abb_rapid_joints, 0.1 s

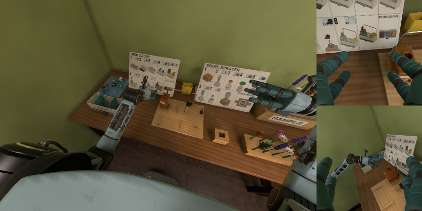R joints 16 28 22 103 -71 91 -118, 478 -249 420, 31 95 -7, 86 -31 -41, 112, tips 19 -66 131, 19 66 131, -19 66 131, -19 -66 131. L joints 7 8 -7 104 9 -57 91, 601 201 173, 79 -12 -60, -15 -99 -1, 63, tips 19 40 131, 19 -40 131, -19 -40 131, -19 40 131. Torso joints 865. Base. Camera 125 18 696, 58 15 -80, 25 -97 0
T_ROB_R: MoveAbsJ [16.4,28.0,22.2,102.6,-71.5,90.9,-118.3], vmax, fine, tool0;
T_ROB_R: g_MoveTo 111.7;
T_ROB_R: Set_thumb [18.6,-65.9,131.2];
T_ROB_R: Set_index [18.6,65.7,131.2];
T_ROB_R: Set_middle [-18.6,65.7,131.2];
T_ROB_R: Set_ring [-18.6,-65.7,131.2];
T_ROB_L: MoveAbsJ [7.2,8.3,-7.2,104.1,8.5,-56.6,90.9], vmax, fine, tool0;
T_ROB_L: g_MoveTo 63.5;
T_ROB_L: Set_thumb [18.8,40.1,130.8];
T_ROB_L: Set_index [18.6,-39.6,131.1];
T_ROB_L: Set_middle [-18.6,-39.8,130.8];
T_ROB_L: Set_ring [-18.6,39.8,130.8];
Set_torso [865.1];
Set_base [0.0,0.0,0.0];

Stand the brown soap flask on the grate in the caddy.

T_ROB_R: MoveAbsJ [16.5,28.0,22.2,102.5,-71.4,90.9,-118.4], vmax, fine, tool0;
T_ROB_L: MoveAbsJ [11.8,2.6,-12.3,97.9,1.5,-54.5,94.2], vmax, fine, tool0;
T_ROB_L: g_MoveTo 63.9;
T_ROB_L: Set_thumb [18.8,40.2,130.8];
T_ROB_L: Set_index [18.6,-39.9,131.2];
T_ROB_L: Set_middle [-18.6,-40.5,130.6];
T_ROB_L: Set_ring [-18.6,40.1,130.8];
Set_base [0.1,0.0,0.0];
